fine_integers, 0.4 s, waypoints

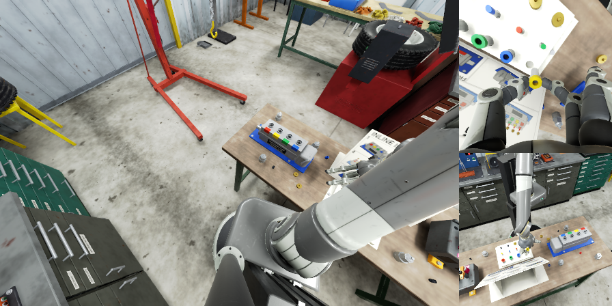R 429 -284 115, 0 3 -100, -15 99 3, 20, tips 0 -23 175, 30 106 171, 0 20 177, -30 106 171. Base. Camera 2 179 820, 46 17 -87, 35 -94 0
42865,-28436,11544,-2349,31317,431,1959,0,-2292,17506,3034,10624,17147,0,1998,17709,-3034,10625,17146,0,0,0

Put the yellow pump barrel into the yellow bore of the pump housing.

47679,-17304,19503,-4498,31131,396,518,0,-1238,17133,3034,10767,17082,0,439,17091,-3034,10768,17082,5,0,3
